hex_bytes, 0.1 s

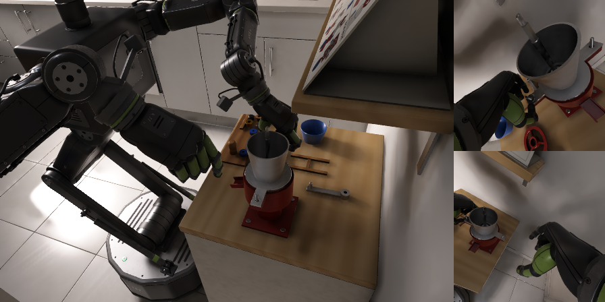R -94 363 362, 7 98 17, 93 0 -37, 48, tips 15 4 124, 15 90 126, 6 44 74, -10 40 66, -22 39 60. L 76 535 574, 1 100 1, -86 0 51, 15, tips 17 -26 107, 17 -68 108, 6 -43 74, -10 -40 66, -21 -39 60. Base. Camera 686, -7 68 73, 99 10 0

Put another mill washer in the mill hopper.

8008008008008008004DD8007C47FA7FF83A7F4800800800800800800800800800800800800800800800D69800800800800800800800800800800800800800800800800800800
